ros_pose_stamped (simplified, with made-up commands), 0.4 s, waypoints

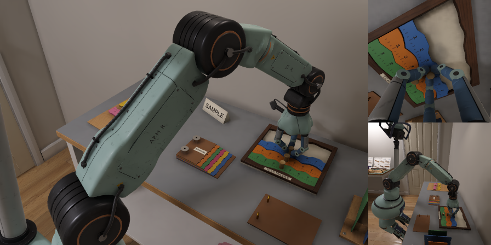R 540 -192 33, 8 -2 -100, 59 -80 6, 8, tips 0 -9 146, 10 6 146, -13 8 146. Base. Camera -214 -358 665, 64 48 -60, 59 -81 -2
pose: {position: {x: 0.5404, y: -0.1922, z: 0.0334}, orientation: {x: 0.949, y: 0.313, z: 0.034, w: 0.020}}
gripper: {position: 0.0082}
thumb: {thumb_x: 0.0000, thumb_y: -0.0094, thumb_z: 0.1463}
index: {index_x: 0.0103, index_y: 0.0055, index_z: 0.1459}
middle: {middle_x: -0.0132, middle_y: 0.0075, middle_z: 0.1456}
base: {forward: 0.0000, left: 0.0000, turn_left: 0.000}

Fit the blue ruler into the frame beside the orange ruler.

pose: {position: {x: 0.5397, y: -0.1921, z: 0.0291}, orientation: {x: 0.949, y: 0.313, z: 0.033, w: 0.021}}
gripper: {position: 0.0000}
thumb: {thumb_x: -0.0010, thumb_y: -0.0030, thumb_z: 0.1428}
index: {index_x: 0.0031, index_y: 0.0037, index_z: 0.1428}
middle: {middle_x: -0.0022, middle_y: 0.0008, middle_z: 0.1396}
base: {forward: -0.0002, left: 0.0003, turn_left: 0.000}
